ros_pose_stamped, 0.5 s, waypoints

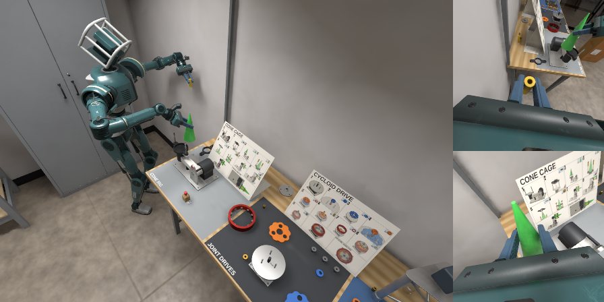R 572 -187 288, 74 32 -59, 42 -91 3, 39. L 462 248 351, 57 -58 -58, -72 -70 0, 19. Base. Camera 893 -1258 1088, -7 74 -67, 99 13 5
right_pose: {position: {x: 0.5719, y: -0.1868, z: 0.2876}, orientation: {x: -0.870, y: -0.198, z: -0.444, w: 0.082}}
right_gripper: {position: 0.0385}
left_pose: {position: {x: 0.4622, y: 0.2480, z: 0.3514}, orientation: {x: 0.817, y: -0.346, z: 0.425, w: 0.178}}
left_gripper: {position: 0.0189}
base: {forward: 0.0000, left: 0.0000, turn_left: 0.000}

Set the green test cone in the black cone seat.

right_pose: {position: {x: 0.5296, y: -0.2446, z: 0.2794}, orientation: {x: -0.872, y: -0.211, z: -0.434, w: 0.081}}
right_gripper: {position: 0.0253}
left_pose: {position: {x: 0.4621, y: 0.2479, z: 0.3513}, orientation: {x: 0.817, y: -0.346, z: 0.425, w: 0.177}}
left_gripper: {position: 0.0089}
base: {forward: -0.0001, left: -0.0002, turn_left: 0.000}
